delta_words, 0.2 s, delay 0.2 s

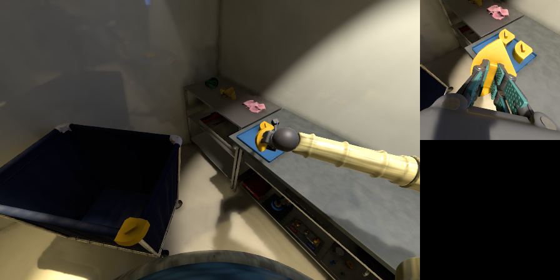R 276 540 607, 6 66 75, 95 19 -24, 15. Base. Head -5 42. Camera 766, 0 67 74, 100 0 0

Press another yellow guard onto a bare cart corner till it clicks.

R left 2 up 4 near 28 tipaway 5 cw 1 tipleft 1 close 15 E500500
